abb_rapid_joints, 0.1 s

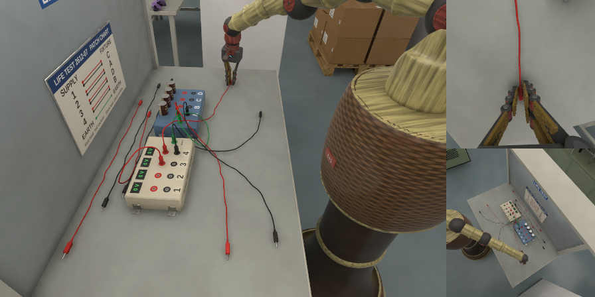R joints 63 83 22 17 -3 53 53, 392 -743 20, -1 -9 -100, 91 -42 3, 11. Torso joints 407. Base. Camera 553 519 730, -7 -73 -68, -100 9 0
MoveAbsJ [63.2,83.1,22.1,16.9,-3.1,53.2,53.4], vmax, fine, tool0;
g_MoveTo 10.9;
Set_torso [407.4];
Set_base [0.0,0.0,0.0];

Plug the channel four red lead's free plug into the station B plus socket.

MoveAbsJ [63.1,80.9,23.7,17.9,-3.3,53.0,53.6], vmax, fine, tool0;
g_MoveTo 0.0;
